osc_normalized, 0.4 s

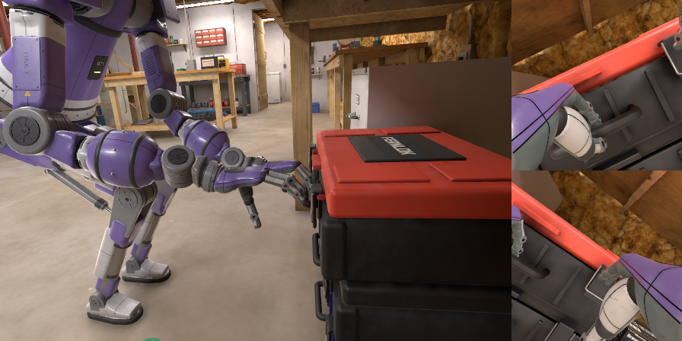R 564 -217 437, 58 1 -82, 82 0 58, 96, tips 15 -12 123, 20 108 123, 4 108 125, -13 107 122. L 618 -43 399, 62 -20 -76, -78 -2 -63, 7, tips 15 -34 124, 21 -59 125, 4 -54 125, -12 -54 122. Camera 642 -785 697, -20 94 -29, 98 18 -7

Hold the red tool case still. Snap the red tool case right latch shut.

[-0.111, 0.001, 0.017, 0.000, 0.000, 0.000, -1.00, 0.000, 0.000, 0.000, 0.006, -0.011, 0.005, -0.001, -0.007, 0.001, 0.000, 0.000, 0.000, 0.000, 0.000, 0.000, 0.000, 0.000, 0.000, 0.51, -0.001, 0.066, 0.003, 0.000, -0.057, 0.002, -0.001, -0.087, 0.004, -0.001, -0.059, -0.001]
